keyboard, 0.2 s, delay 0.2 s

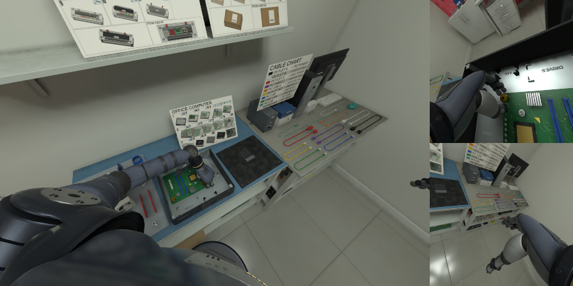R 513 355 106, 0 100 0, 37 0 93, 96, tips 15 -12 123, 21 106 124, 4 106 125, -13 107 122, -28 104 102. L -59 747 345, -10 99 7, -81 -12 58, 25, tips 15 -27 125, 24 -67 126, 6 -66 125, -10 -40 66, -21 -39 59. Base. Camera 788, 0 76 65, 100 0 0

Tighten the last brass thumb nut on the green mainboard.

L> e1 x14 thumb 1 -2 -1 index 0 0 -1
